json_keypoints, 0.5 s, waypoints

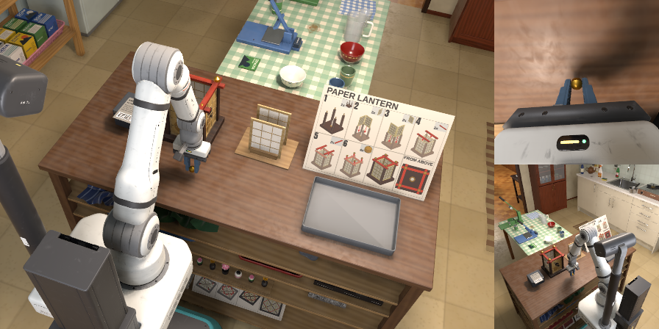R 462 11 43, -1 0 -100, -1 100 0, 20. Base. Camera -476 -407 1282, 63 16 -76, 31 -95 6
{"arm": {"points": [462.8, 10.5, 162.8, 462.3, -9.4, 42.8, 461.8, 31.1, 42.9]}, "base": [0.0, 0.0, 0.000]}

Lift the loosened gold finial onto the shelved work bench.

{"arm": {"points": [462.0, 10.5, 136.1, 461.7, 0.6, 16.0, 461.6, 21.1, 16.1]}, "base": [-0.1, 0.0, 0.000]}
